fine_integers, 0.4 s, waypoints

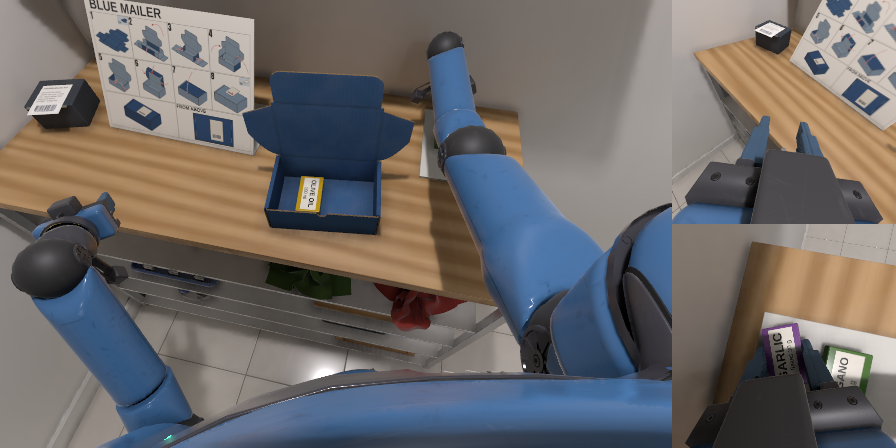R 692 -521 27, -4 -46 -89, -100 7 1, 49. L 539 328 139, 84 18 -50, 21 -98 0, 40. Base. Camera 96 -17 638, 50 -13 -85, -25 -97 0
69206,-52093,2740,18798,-20059,4579,4920,53903,32757,13889,-26214,-2753,-15059,3994,0,0,0

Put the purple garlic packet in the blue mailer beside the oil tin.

68686,-51615,6619,19433,-19444,5174,4700,53908,32752,13884,-26214,-2752,-15058,3994,-12,-1,-2
